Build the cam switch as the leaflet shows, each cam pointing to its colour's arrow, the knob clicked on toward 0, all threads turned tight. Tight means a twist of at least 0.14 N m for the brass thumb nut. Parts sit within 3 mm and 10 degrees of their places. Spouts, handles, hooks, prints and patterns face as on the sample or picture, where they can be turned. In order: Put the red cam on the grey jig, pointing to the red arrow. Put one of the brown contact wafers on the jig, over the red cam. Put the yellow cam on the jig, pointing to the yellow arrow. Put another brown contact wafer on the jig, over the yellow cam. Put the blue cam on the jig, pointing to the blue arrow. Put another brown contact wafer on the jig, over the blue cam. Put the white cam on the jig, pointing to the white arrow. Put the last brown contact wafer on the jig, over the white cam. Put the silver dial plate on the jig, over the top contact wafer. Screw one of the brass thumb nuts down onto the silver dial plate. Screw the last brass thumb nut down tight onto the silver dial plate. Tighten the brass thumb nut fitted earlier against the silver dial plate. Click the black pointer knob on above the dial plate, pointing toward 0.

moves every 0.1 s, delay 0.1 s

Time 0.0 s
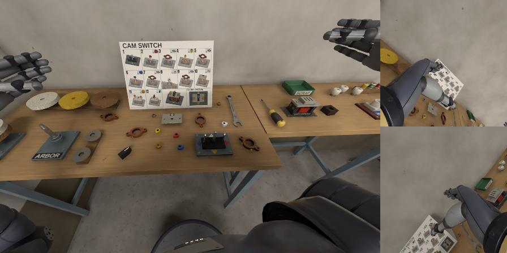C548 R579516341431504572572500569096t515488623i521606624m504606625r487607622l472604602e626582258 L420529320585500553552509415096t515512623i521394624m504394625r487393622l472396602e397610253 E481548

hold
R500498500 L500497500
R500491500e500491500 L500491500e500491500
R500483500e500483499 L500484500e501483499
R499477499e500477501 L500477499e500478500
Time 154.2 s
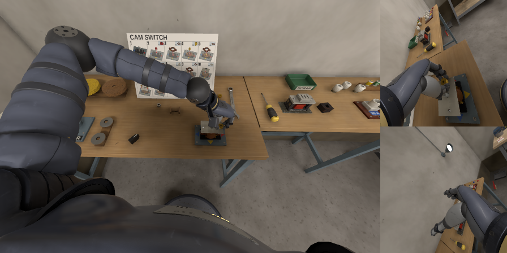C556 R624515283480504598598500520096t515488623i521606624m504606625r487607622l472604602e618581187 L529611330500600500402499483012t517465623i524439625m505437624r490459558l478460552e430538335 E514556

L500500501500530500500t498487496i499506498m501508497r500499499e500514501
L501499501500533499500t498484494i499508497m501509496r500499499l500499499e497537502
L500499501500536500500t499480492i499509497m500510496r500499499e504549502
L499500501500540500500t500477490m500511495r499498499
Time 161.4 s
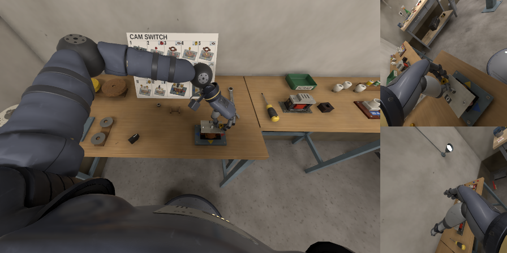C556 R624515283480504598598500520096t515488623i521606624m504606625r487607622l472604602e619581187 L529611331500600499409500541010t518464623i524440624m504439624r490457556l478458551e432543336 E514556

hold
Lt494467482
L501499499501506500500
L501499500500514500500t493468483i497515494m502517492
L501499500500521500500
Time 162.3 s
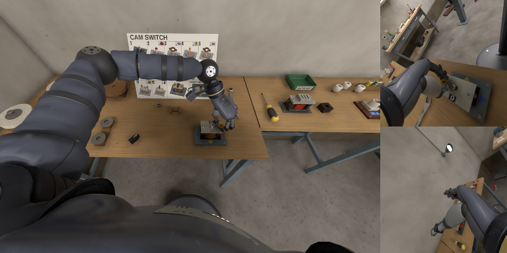C556 R624515283480504598598500520096t515488623i521606624m504606625r487607622l472604602e618581187 L529611331500600499429501571011t518465623i524441624m508437625r490457556l478458551e438550337 E514556

L502499501501506501500t492467483i498511496m499518491
L502499501t492466482i498512495m499520490
hold
Lt498470485i498507497m498519491
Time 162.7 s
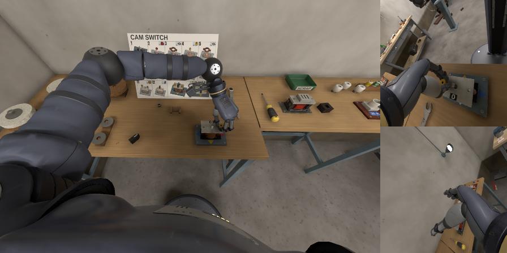C556 R624515283480504598598500520096t515488623i521606624m504606625r487607622l472604602e619581188 L529611331500600499439500579008t517463623i523445622m507436625r490457556l478458551e442550337 E514556

L504497503501497500500t496486494i499502499m499509496
L504494503501492500500t500501500i500499500m501500500
L503494502501477500500t500502500i501498500m501499500
L503495502501460500500t500502500i500498500m500498500e473479497
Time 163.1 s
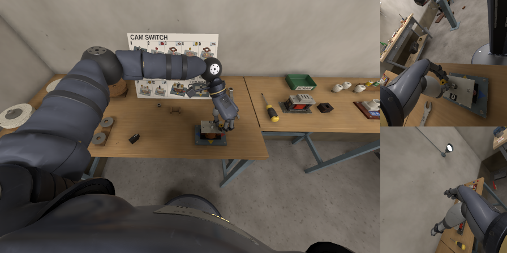C556 R624515283480504598598500520096t515488623i521606624m504606625r487607622l472604602e619581187 L529611330500600499435500576010t517465623i523444623m507435625r490457556l478458551e440550337 E514556

L501499501501460500500t499502500i500497500m500497500e480475497
L500503500500471500500t498503501i499494502m499500500r500502507l501502506
L500505500500483499500t498502501i500494502m499505500r500503511l501503509e496485498
L500504501500491499500e497490498
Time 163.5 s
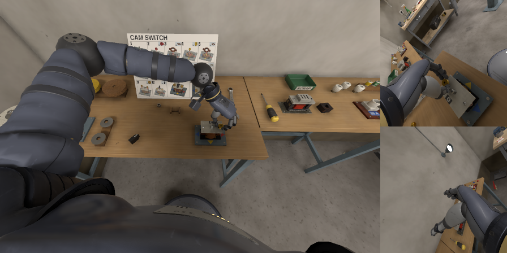C556 R624515283480504598598500520096t515488623i521606624m504606625r487607622l472604602e618581188 L530611331500600500406500535019t517469624i524438624m507433625r490458557l478459552e432542336 E514556

L500500501500496500500m500505500e498495499
Lt500489497i499505499m500504498r499500500
Lt502473490i498513496m500511494r500500497l500499498
Lt504465484i498517494m499516491l501500497
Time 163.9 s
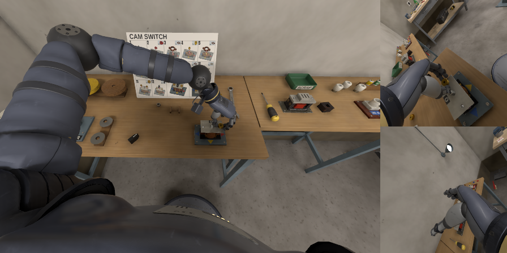C556 R624514283480504598598500520096t515488623i521606624m504606625r487607622l472604602e619580188 L529610331500600500404500526017t515469624i524435625m506437626r490460566l479461560e431538335 E514556

L500500500500505500500t503473488i498512496m499514493r500500497l501499497
L500500499500513500500t503473488i498513496m499516493r500500497l501499497
L500500500500526500500t503472488r500500497
L500500500500538500500t503471487i498514495r500500497l500500498e520525504
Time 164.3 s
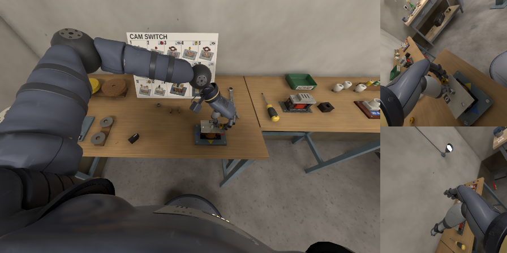C556 R624514283480504598598500520096t515488623i521606624m504606625r487607622l472604602e619580188 L529611331500600500406500535012t516465623i523438625m505438625r490460562l479460556e432541336 E514556

L500500500500538500500t502469485i498515494m501516492r500500497l500500498
L500500499500529500500t499470485m501516492l500500498
L499499498500517500500t496467483i497518493m500516492r500499498l500499498
Lt495465481i496518492m499518491r500499498l500499498
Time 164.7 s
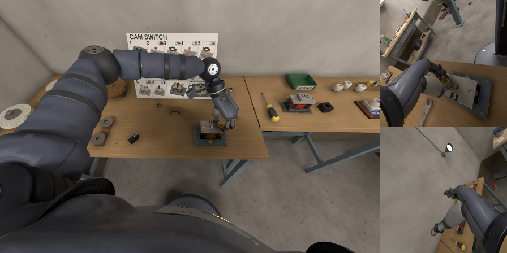C556 R624515283480504598598500520096t515488623i521606624m504606625r487607622l472604602e618580187 L529611331500600500434500576010t523464623i524439624m506439624r490460559l479460553e440550336 E514556

Lt494466481
Lt494470485i498515494m502516492r499499499l500499499
Lt492478490i499512496m503513494r499499499l500499499
Lt491478490i499511496r500499499
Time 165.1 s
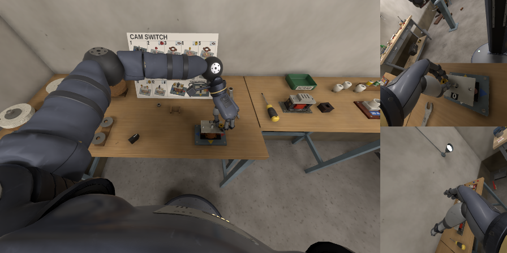C556 R624514283480504598598500520096t515488623i521606624m504606625r487607622l472604602e619580187 L529611331500600500439500579008t521463623i523439624m503439624r490459557l478459551e441550337 E514556

L500499500500499500500t495483493i498508497m500510495
L500497500500496500500t498494498i500503499m499503499
L500495500500488500500t500500499i500499500m499500500r500501501l500500501e491490500
L500495500500471500500t500501500i500498500m500498500e478481498
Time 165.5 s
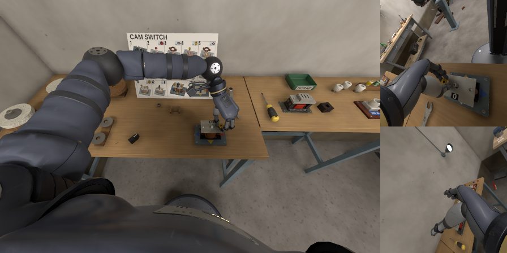C556 R624514283480504598598500520096t515488623i521606624m504606625r487607622l472604602e619580187 L529611331500600500437500577011t521465623i523439624m504438625r490458556l478458551e441550337 E514556

L500497499501459500500t500502500i500497500m500497500
L499501499500464500500t500503500i500496500m500496500l500501500
L500504499499476500500t494495499i500501500m502503499r500501509l501503508
L500504500500487500500t496479493i499510498m501512496r500500507l501502506
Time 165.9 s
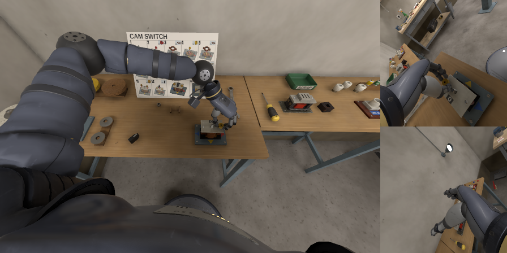C556 R624514283480504598598500520096t515488623i521606624m504606625r487607622l472604602e619580188 L530609331500600500408500539018t521468624i524435625m504435625r490459557l478458552e433541336 E514556

L500502500500494500500t500466484i498518494m500519492r500499502l501500502
L500500500500497500500t502465482i498516494m499518491r500500497l501499498
Lt502463480i497516494m500520490r500500497
Li497513495r500500497l500500498
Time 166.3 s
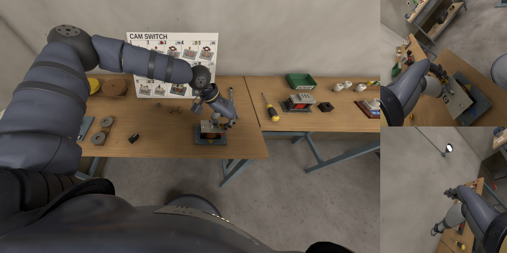C556 R624514283480504598598500520096t515488623i521606624m504606625r487607622l472604602e619580188 L529610330500600500404500527009t519463623i524442623m504437625r490459562l479460556e432538335 E514556

L501500502500502500500t502464480i497513495m501522489l500500498
L501500502500509500500r500499497l500500498
L501500503500518500500t501465481l500499498
L502500504500530500500t500468482i498511495m506519490r499499498l500499498e513520503
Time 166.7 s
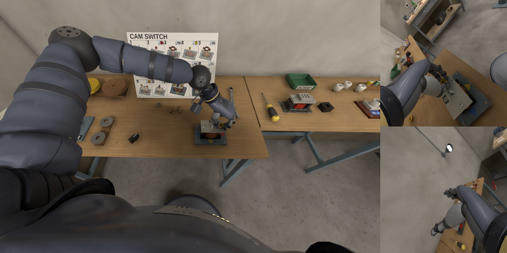C556 R624514283480504598598500520096t515488623i521606624m504606625r487607622l472604602e619580188 L529610330500600500405500532005t520461623i523443623m499439624r490459559l479460553e432540336 E514556

L500500505500539500500t495482490i498513495m506516493e522520504
L500500504500535500500t493486493i498512495m503515493r499499499l500499499
L498500504500524500500t492488494i499510496m497514494
L497500504500513500500t491492497i499509497m498511495r500499499
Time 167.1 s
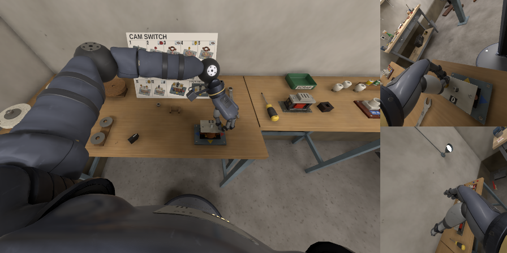C556 R624514283480504598598500520096t515488623i521606624m504606625r487607622l472604602e618580188 L529611330500600500430500572000t528448617i522443624m508442624r490458557l478459551e439548337 E514556

Lt490497499i499507498m499508497
Lt490500500i499506498m500506497
Lt489503502i500505498m500505498
L498499504t492505502m500505498
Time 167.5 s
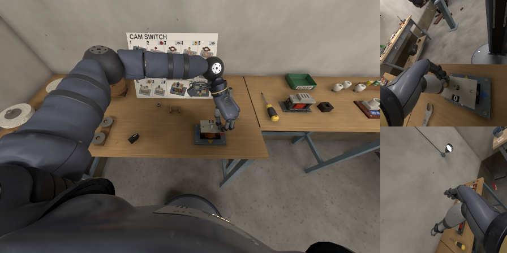C556 R624514283480504598598500520096t515488623i521606624m504606625r487607622l472604602e619580188 L530610330500600500439500579000t528447617i523441625m506442624r490457556l478458551e442549337 E514556

L497492505t491510504i500502499m500501499r500501502l500501501
L497485505t490520506i500495500m500494500r500501503l501501503
L498487504t489526506i500491501m500491500r500502508l501502507
L499495501500500500500t491521504i501491501m500492501r500501505l501502506
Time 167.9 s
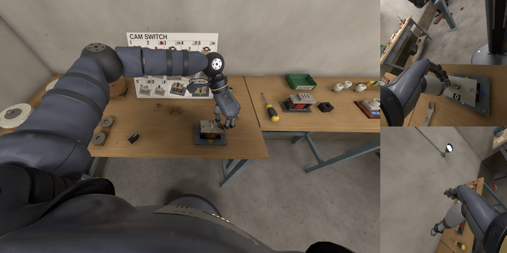C556 R624514283480504598598500520096t515488623i521606624m504606625r487607622l472604602e619580188 L529607331500600500439500579007t521460622i523438624m506438624r490459559l478459553e441548337 E514556

L500500499500496500500m500495501
R501500499 L501500499500489500500r500500502l500500502e490493499
L500500499500473500500l500500502
L499501499500459500500r500500502
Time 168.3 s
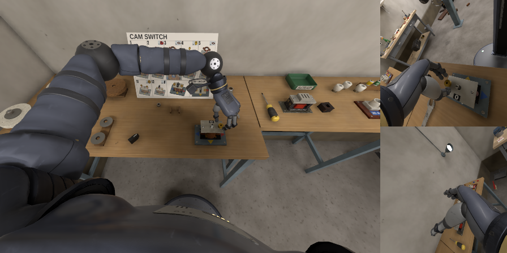C556 R624514283480504598598500520096t515488623i521606624m504606625r487607622l472604602e619580188 L529606331499600500429499570029t515475624i524431625m506431625r490459564l479461559e439546337 E514556

L499508499500463499500r500500502e480479496
R499500500 L500513499500475499500t500495500i500504500m500504500
L501510500500486500500t500488500i500511500m500511500
L500504500499493500500t501490498i499505499m500505498r500500499l500500499
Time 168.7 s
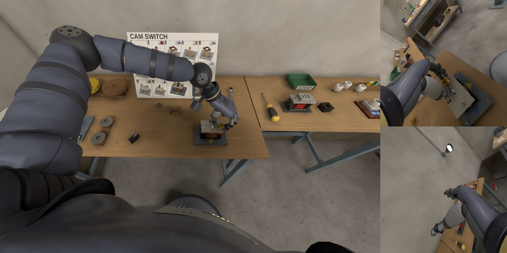C556 R624514283480504598598500520096t515488623i521606624m504606625r487607622l472604602e619580188 L530610331500600500405500530024t514473624i524433625m506434626r490460566l478461560e432538335 E514556

Lt503476491i498511496m499512495r500500497l501500497
Lt504471487i498512495m499513493
R499499500 Lt503474489r500500497l501499497
L501499499500501500500t503474489i498513495m500515493r500500497
